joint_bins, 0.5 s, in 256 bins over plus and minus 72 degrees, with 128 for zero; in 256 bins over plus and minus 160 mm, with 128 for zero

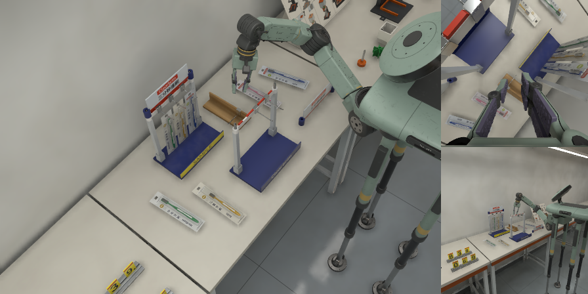R joints 22 111 -54 86 -65 110 -50, 638 244 277, 2 27 -96, 77 61 18, 26. Torso joints 581. Base. Camera -109 1137 1611, 39 -40 -83, -77 -63 -6

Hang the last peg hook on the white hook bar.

135 129 113 147 114 122 80 55 127 128 128 128
